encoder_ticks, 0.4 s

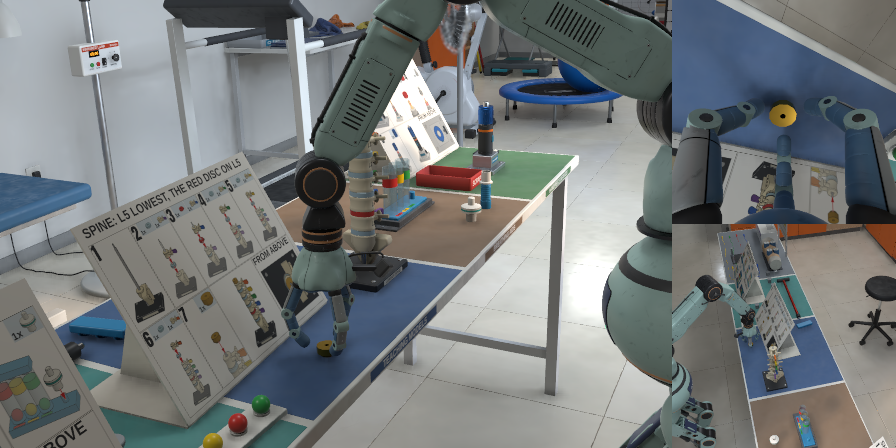R joints -27 44 99 -4 29 -53, 435 249 28, 0 3 -100, 12 99 3, 49, tips 0 -32 147, 28 16 146, -28 16 146. Torso joints 272. Base. Camera -124 1202 590, 46 -83 -32, -88 -47 -5
1739,2552,3174,2002,2375,1450,49,0,-32,147,28,16,146,-28,16,146,272,0,0,2048

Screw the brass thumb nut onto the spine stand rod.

1724,2543,3155,1972,2420,1489,49,0,-31,147,28,16,146,-28,16,147,272,0,0,2048
